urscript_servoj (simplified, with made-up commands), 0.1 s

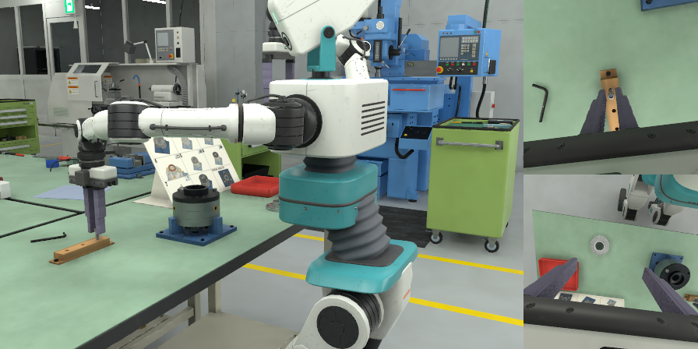R joints 144 55 -101 107 -49 112 -122, 326 -260 1172, 0 0 -100, 0 100 0, 128. L joints 92 35 -101 65 -84 82 -60, 582 272 852, -1 1 -100, -100 0 1, 19. Torso joints 323. Base. Camera -457 1191 1256, 49 -85 -20, -86 -50 0
right: servoj([2.5172, 0.9526, -1.7564, 1.8670, -0.8535, 1.9611, -2.1311])
right: rq_move(0)
left: servoj([1.6070, 0.6051, -1.7678, 1.1384, -1.4708, 1.4324, -1.0440])
left: rq_move(218)
set_torso([0.323])
set_base([0.000, 0.000, 0.0000])

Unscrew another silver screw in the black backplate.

left: servoj([1.6206, 0.6050, -1.7629, 1.1399, -1.4665, 1.4470, -1.0432])
left: rq_move(202)
set_base([0.000, 0.000, 0.0003])
